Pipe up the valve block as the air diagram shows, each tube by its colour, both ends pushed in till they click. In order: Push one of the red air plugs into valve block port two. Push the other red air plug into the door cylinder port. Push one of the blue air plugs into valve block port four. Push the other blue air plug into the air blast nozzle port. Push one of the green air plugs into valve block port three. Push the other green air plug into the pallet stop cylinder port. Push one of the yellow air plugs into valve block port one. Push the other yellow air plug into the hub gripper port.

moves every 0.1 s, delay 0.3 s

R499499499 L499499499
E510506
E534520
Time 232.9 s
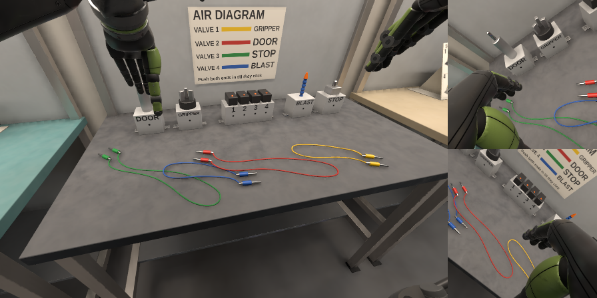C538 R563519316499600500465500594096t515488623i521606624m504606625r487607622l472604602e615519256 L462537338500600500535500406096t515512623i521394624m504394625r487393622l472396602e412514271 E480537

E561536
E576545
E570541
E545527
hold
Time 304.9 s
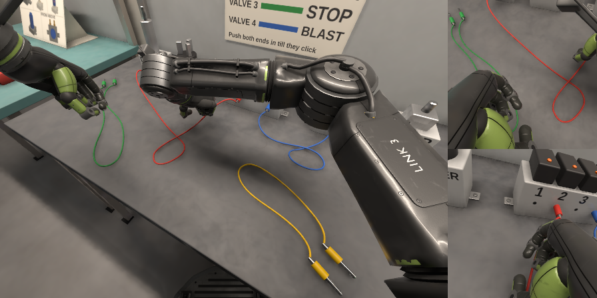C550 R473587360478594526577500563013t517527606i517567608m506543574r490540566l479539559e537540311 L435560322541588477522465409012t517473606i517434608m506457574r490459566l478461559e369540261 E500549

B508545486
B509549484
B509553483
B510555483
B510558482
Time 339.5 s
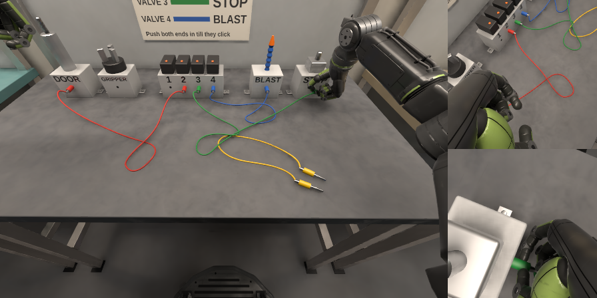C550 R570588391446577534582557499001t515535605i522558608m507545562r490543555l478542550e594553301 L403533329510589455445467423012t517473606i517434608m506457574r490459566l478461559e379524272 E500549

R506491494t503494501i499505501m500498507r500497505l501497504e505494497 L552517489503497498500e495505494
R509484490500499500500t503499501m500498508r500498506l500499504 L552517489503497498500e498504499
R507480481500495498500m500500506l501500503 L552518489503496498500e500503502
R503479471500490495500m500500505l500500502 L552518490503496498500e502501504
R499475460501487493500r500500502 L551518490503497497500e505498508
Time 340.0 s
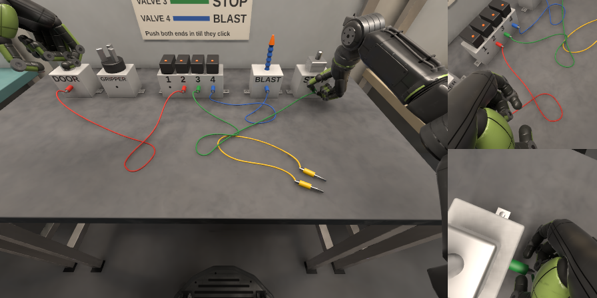C550 R571587389446577534582557499013t515527606i517567608m507544567r490541559l478540553e595552300 L426541325514590460448472419012t517473606i517434608m506457574r490459566l478461559e375528267 E500549

R496473454501484493500r500500502l500500502 L551518490503497498500
R494474456501483493500r500500502 L551517490503496498500
R493475461502483492500r500500502 L552518490503496498500
R493478467503483492500l501500501 L551518490503497498500e517490518
R494482473502483493500r500500501 L550518490503497498500e521487520
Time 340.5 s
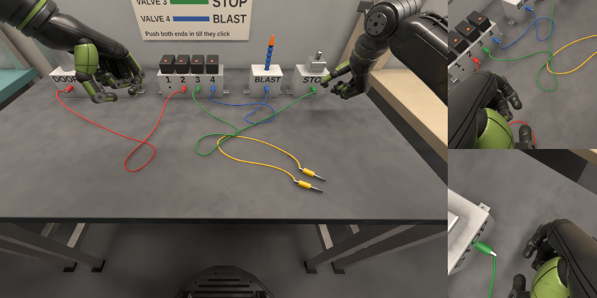C550 R572575372448582526586549515012t517527607i518567608m507543574r490540564l478540557e607548290 L454552320519592465452478415012t517473606i517434608m506457574r490459566l478461559e376528270 E500549

R496486481502486494500l500500501 L551518490503497498500e525487523
R498491488502490496500l500499501 L551518491504497498500e530487525
R499496494501495498500 L550518491504496498500e535487525
L550518490503496498500e540485524
R499498499 L550518490503497498500
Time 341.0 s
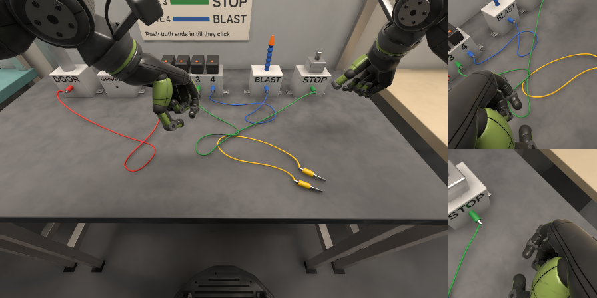C550 R570566356454588515583536542012t517527607i518567608m507543574r490540566l479540559e614545282 L482562315524593471457484411012t517473606i517434608m506457574r490459566l478461559e387523282 E500549

L550518490504497498500
L550518490504496498500
L550519490503496499500
L547522491503497499500e557498516
L543523492504497498500
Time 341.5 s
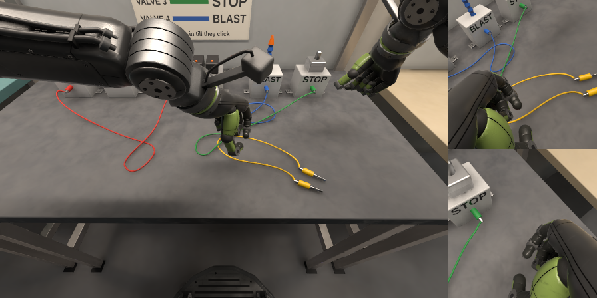C550 R570565355455588514582534546012t517527607i518567608m507543574r490540566l478539559e614545281 L509572310528594478461490408012t517473606i517434608m506457574r490459566l478461559e409515295 E500549

L533522493504496498500
L522520495504496498500
L511513497
L503507498502498499500
hold
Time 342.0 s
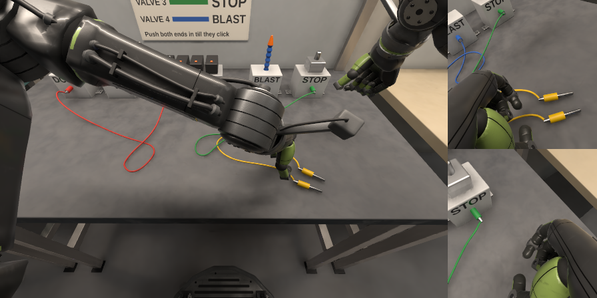C550 R569565355455588514582534546012t517527607i518567608m507543574r490540566l478539559e614545281 L534586306531594486467497406012t517473606i517434608m506457574r490459566l478461559e439517304 E500549

hold
hold
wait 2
R498498499 L497499500
hold
hold
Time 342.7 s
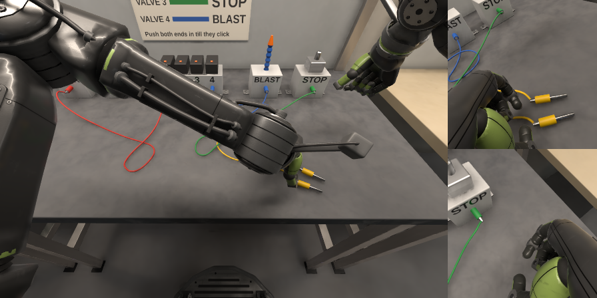C550 R569565355455588514582534546012t517527607i518567608m507543574r490540566l478539559e614545281 L536589306532594489470499405012t517473606i517434608m506457574r490459566l478461559e442518304 E500549

hold
L502503498500504500500
L505508496501508500500
L507509495501510500500
L507509495501510499500e504506502
